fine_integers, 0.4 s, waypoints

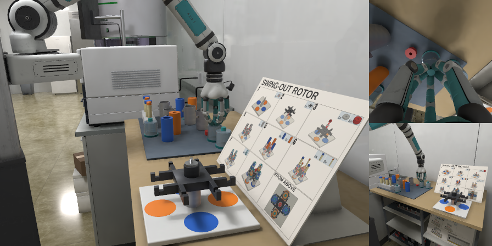R 596 -231 85, 0 0 -100, -72 -70 0, 16, tips 0 -16 147, 16 -5 147, 10 14 147, -9 12 147, -13 -5 147. Base. Camera -87 -1059 376, 53 80 -27, 83 -56 -3
59616,-23078,8454,28942,-12186,10,1572,0,-1574,14703,1643,-524,14729,969,1380,14687,-884,1208,14705,-1314,-470,14724,0,0,0

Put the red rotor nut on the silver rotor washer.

59230,-23154,10095,28947,-12189,-6,0,0,-515,14154,185,-75,13965,68,44,13969,-64,146,13912,-84,-43,13937,-2,-1,0
